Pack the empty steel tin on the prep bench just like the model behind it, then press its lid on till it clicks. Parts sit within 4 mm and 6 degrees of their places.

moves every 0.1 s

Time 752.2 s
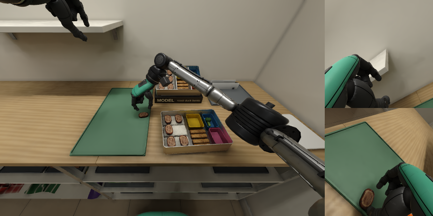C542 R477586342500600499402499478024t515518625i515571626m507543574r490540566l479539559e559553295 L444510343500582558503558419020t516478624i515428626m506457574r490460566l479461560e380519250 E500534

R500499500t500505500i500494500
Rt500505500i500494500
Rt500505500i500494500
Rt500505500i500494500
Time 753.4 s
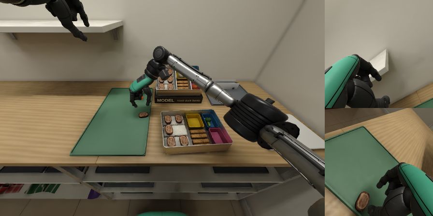C542 R476580343499600498403499478028t515517625i515577626m507543575r490540566l479539559e557550295 L444510343500582558503558419020t516478624i515428626m506457574r490460566l479461560e380519250 E500534

Ri500512499
R500500499
hold
hold
hold
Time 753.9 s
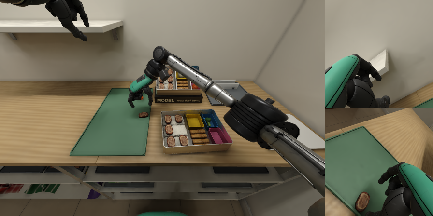C542 R476581343499600499403499478042t515508625i515585625m507543575r490540566l479539559e557551295 L444510343500582558503558419020t516478624i515428626m506457574r490460566l479461560e380519250 E500534

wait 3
R503506500500500501500
R505512500
R504519500500501501500
R501522500
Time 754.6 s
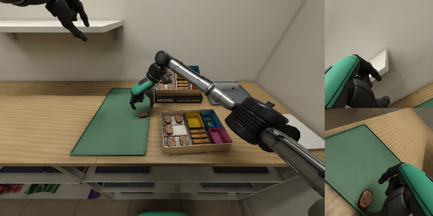C542 R477585343498600499402498478042t515508625i515586625m507543575r490540566l479539559e558553295 L444510343500582558503558419020t516478624i515428626m506457574r490460566l479461560e380519250 E500534

R500524500
R500523500
R500519500
R500513500
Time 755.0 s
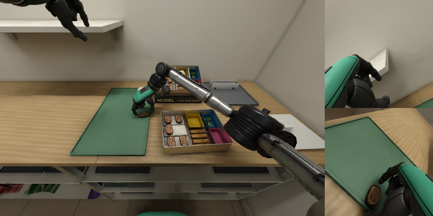C542 R477594343498600498402498478042t515508625i515586625m507543575r490540566l479539559e558558293 L444510343500582558503558419020t516478624i515428626m506457574r490460566l479461560e380519250 E500534

hold
R500502499
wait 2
Rt500502500i500496501
Rt500504500i500494501
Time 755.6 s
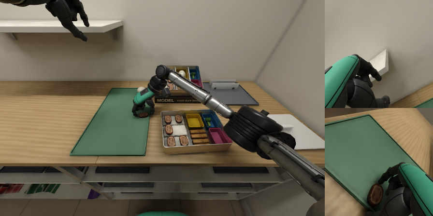C542 R477596343498600499402498479041t515508625i515585625m507543575r490540566l479539559e558559293 L444510343500582558503558419020t516478624i515428626m506457574r490460566l479461560e380519250 E500534

Ri500494500
Rt500503500i500496500
Rt500503500i500496500
Rt500503500i500495500
Rt500503500
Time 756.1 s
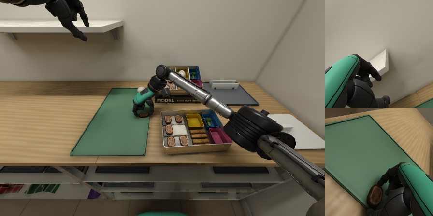C542 R477596343498600498402498478033t515513625i515579626m507543575r490540566l479539559e558559293 L444510343500582558503558419020t516478624i515428626m506457574r490460566l479461560e380519250 E500534

Rt500504500i500494500
Rt500501500i500497500m500500499
Rm500500498r500500499l500500499
Rr500500498
Rt501503499i501497499m500500498l500500498
Rr500500498
Rt500502500
R500500500i500496500m500500499
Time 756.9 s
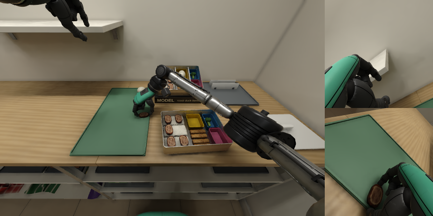C542 R477596343498600499402498479032t515514624i515579625m507543572r490540564l479539557e558559293 L444510343500582558503558419020t516478624i515428626m506457574r490460566l479461560e380519250 E500534

R500499500
R500494500
R500488500i500497500
R500479500l500501500
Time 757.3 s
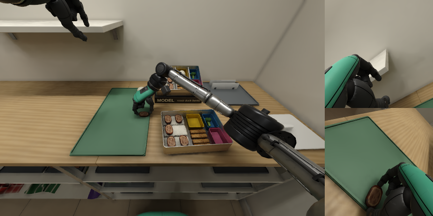C542 R477593343498600499402498478030t515515625i515577625m507543571r490540563l479539557e558558293 L444510343500582558503558419020t516478624i515428626m506457574r490460566l479461560e380519250 E500534

R500474500t500502500i500497500
R500481500501499499500e501488503
Rt500503500i500498500
R500499500500500500500t500503500i500497500m500500503r500500503l500499502
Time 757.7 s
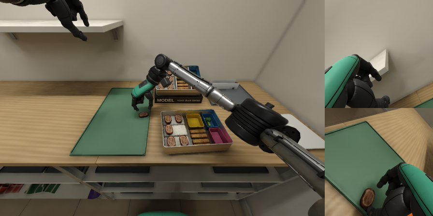C542 R477587343499600499403499478026t515517625i515574625m507543571r490540563l478540557e558554295 L444510342500582558503558419020t516478624i515428626m506457574r490460566l479461560e380519250 E500534

Rt500505500i500495500
R500500500500500500500t500505500i500495500
Rt500505500i500495500
Rt500505500i500495500
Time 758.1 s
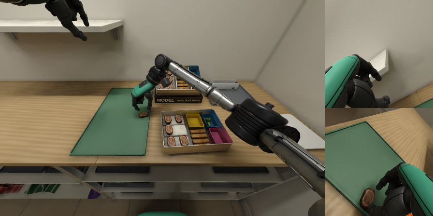C542 R477587343499600499403499478018t515523625i515568625m507543574r490540566l478539559e558554295 L444510342500582558503558419020t516478624i515428626m506457574r490460566l479461560e380519250 E500534

Rt500505500i500495500
Rt500505500i500495500
R500499500t500505500i501495500
R500495499t500505500i501494500
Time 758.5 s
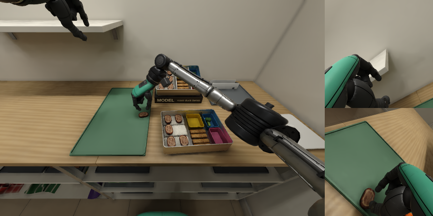C542 R477586343499600499403499478009t515529625i516562626m507543574r490540566l478539559e558554295 L444510342500582558503558419020t516478624i515428626m506457574r490460566l479461560e380519250 E500534

R500490499t500505500i501494500
R500485500t499505500i500495500
R500483500t500499500i499505500
R498488500t500492500i499512500
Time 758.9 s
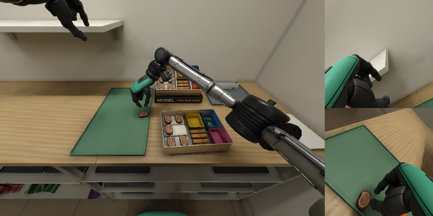C542 R477581343499600499403499478005t515532625i516560626m507543574r490540566l478539559e558551295 L444510342500582558503558419020t516478624i515428626m506457574r490460566l479461560e380519250 E500534

R497496500499501499500t500485500i499517500
R497500500t500482500i500518500
Rt500483500i500517500
hold
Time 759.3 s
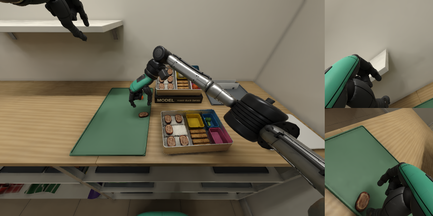C542 R476580343500600498402499479036t515512625i515582626m507543574r490540566l478539559e557550295 L444510342500582558503558419020t516478624i515428626m506457574r490460566l479461560e380519250 E500534

hold
hold
hold
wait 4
R502506500500500501500
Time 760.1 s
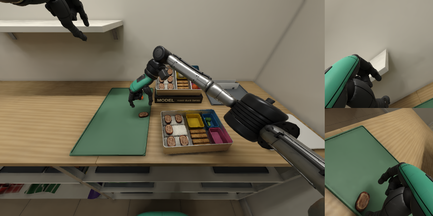C542 R476580343500600499402499479041t515508625i515585626m507543574r490540566l478539559e557550295 L444510342500582558503558419020t516478624i515428626m506457574r490460566l479461560e380519250 E500534

R504512500500500502500
R504519500
R502522500
R500525500
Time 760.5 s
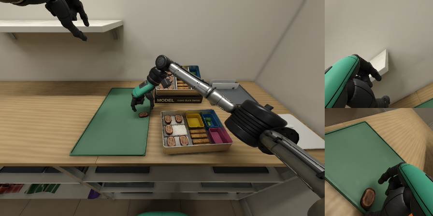C542 R477589343498600498402498479041t515508625i515585626m507543574r490540566l478539559e558555294 L444510342500582558503558419020t516478624i515428626m506457574r490460566l479461560e380519250 E500534

R499524500
R499519499
R500512500
R500506500
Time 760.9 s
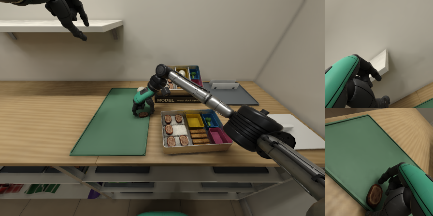C542 R477596343498600498402498479041t515508625i515585626m507543574r490540566l478539559e558558293 L444510342500582558503558419020t516478624i515428626m506457574r490460566l479461560e380519250 E500534

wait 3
Rt500503500i500496500
hold
hold
Rt500503500i500496500
